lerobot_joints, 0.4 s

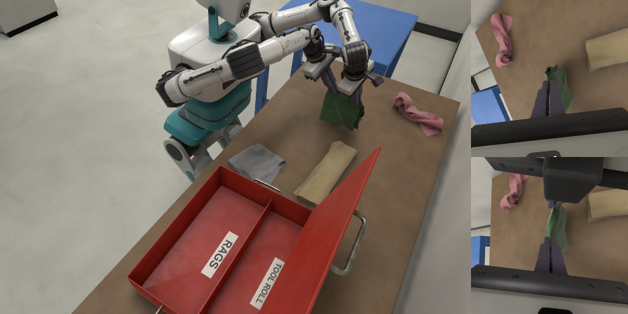R joints 126 -5 -101 89 101 -58 111, 436 189 164, 40 35 -85, -14 -89 -44, 2. L joints 119 16 -108 77 99 -105 -135, 530 176 163, 12 42 -90, -13 -89 -43, 4. Torso joints 286. Base. Camera 704 -803 904, -38 53 -76, 81 59 1
{"right_j1.pos": 126.3, "right_j2.pos": -4.6, "right_j3.pos": -100.9, "right_j4.pos": 89.4, "right_j5.pos": 100.7, "right_j6.pos": -58.0, "right_j7.pos": 110.5, "right_grip.pos": 2, "left_j1.pos": 119.4, "left_j2.pos": 15.7, "left_j3.pos": -107.9, "left_j4.pos": 76.5, "left_j5.pos": 99.4, "left_j6.pos": -105.0, "left_j7.pos": -135.5, "left_grip.pos": 3, "t1.pos": 285.9, "forward.pos": 0.0, "left.pos": 0.0, "turn_left.pos": 0.0}

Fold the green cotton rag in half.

{"right_j1.pos": 120.5, "right_j2.pos": -9.3, "right_j3.pos": -104.7, "right_j4.pos": 78.6, "right_j5.pos": 93.0, "right_j6.pos": -48.2, "right_j7.pos": 111.4, "right_grip.pos": 0, "left_j1.pos": 116.1, "left_j2.pos": 13.0, "left_j3.pos": -113.1, "left_j4.pos": 66.8, "left_j5.pos": 88.7, "left_j6.pos": -102.0, "left_j7.pos": -145.1, "left_grip.pos": 2, "t1.pos": 285.3, "forward.pos": -0.1, "left.pos": 0.0, "turn_left.pos": 0.0}
